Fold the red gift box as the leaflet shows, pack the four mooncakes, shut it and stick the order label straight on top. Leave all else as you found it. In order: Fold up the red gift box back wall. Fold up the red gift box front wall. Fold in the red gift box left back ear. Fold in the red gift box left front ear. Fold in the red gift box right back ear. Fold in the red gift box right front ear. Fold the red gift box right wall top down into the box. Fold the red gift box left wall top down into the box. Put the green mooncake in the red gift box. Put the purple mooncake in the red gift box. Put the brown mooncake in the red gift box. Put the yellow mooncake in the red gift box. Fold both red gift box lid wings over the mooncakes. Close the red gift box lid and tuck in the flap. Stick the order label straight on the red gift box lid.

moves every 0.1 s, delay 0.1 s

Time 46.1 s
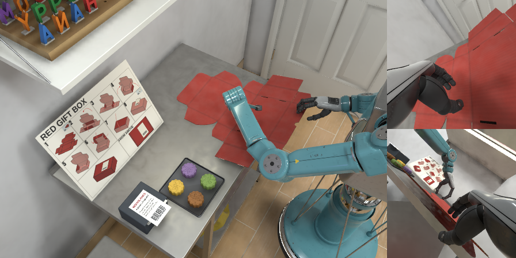C553 R610763471441580510422441518045t515517624i521577625m504576625e727737483 L542763473508600501502501400036t516477624i521426625m504426625e561719381

R495479522490499496500 L515486473507475482500t500502500
R493486536485502493500 L515494476512478482500
R490492548480504490500 L515501480517480482500
R488495554478505488500 L515505482519481483500
R488495554477506488500 L515506482520481483500
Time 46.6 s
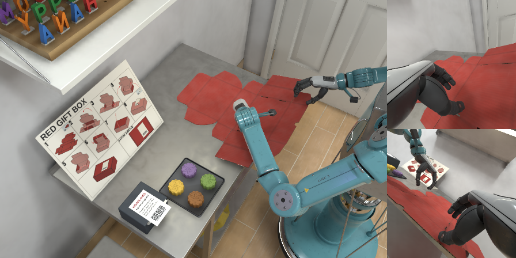C553 R606754486450586491416455531045t515517624i521577625m504576625e720731507 L551757460534590527545510411042t515482624i521425625m504425625e569727358

R489494554477506489500 L515507482520481483500
R489495554477506489500 L516507482520481483500
R488496554477506489500 L516508483519482484500
R485498551476508490500 L514509485516484486500
R478503544475513494500 L508512492510490491500
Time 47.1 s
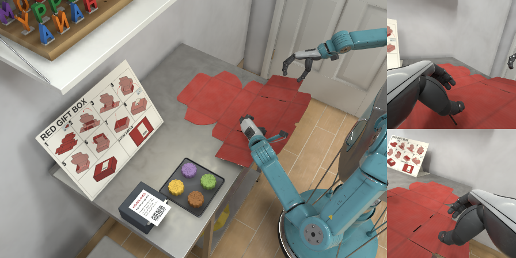C553 R601751514466585459415491552045t515517624i521577625m504576625e711712530 L560759452541560569576518438042t515482624i521425625m504425625e590736339

R471509538474517497500 L503514498
R468513535474519498500 L500516500
R468514534475519498500 L499516500
R469514534475519498500 L500515500
R468514531475520498500 L500515500
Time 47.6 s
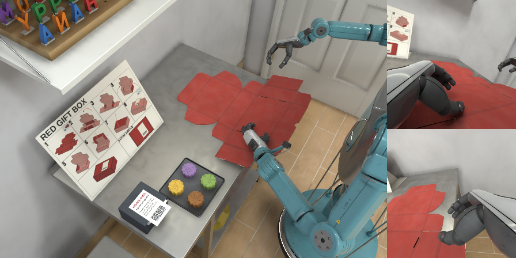C553 R584755536453558433436530571045t515517624i521577625m504576625e690718530 L562766450539550577583517447042t515482624i521425625m504425625e594736337

R465515522478519499500 L500513500
R462516512481518499500 L499511500
R460517504482518500500 L500510500e499501502
R458518500483518500500 L500510500e500501502
R457518499484518500500 L500510500
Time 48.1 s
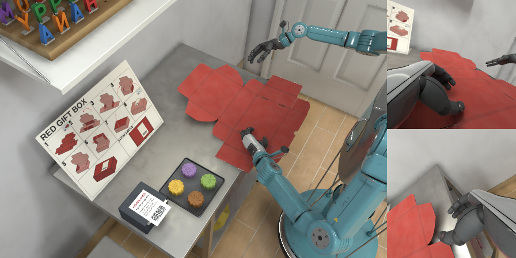C553 R563762545431532435460559570045t515517624i521577625m504576625e667723523 L562773450539551577583517447042t515482624i521425625m504425625e593737338

R461515499486516500500 L501508500
R477510499492510499500 L501506499
Lt497501500
L501505500
R500502499500501500500 Lt496501500
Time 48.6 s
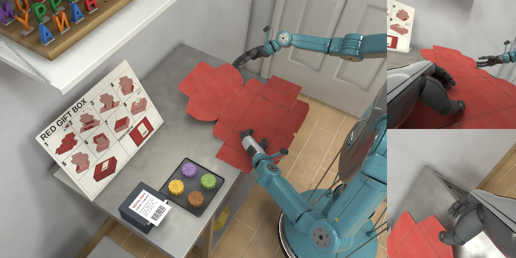C553 R550766545420522443473571565045t515517624i521577625m504576625e655721518 L562774450539550577583518447041t518481624i521425625m505424625e595738339

Lt495502501
Lm498500500
R498500499 Lt494502500
R494500491500499500500
R489500483 Lt493503500
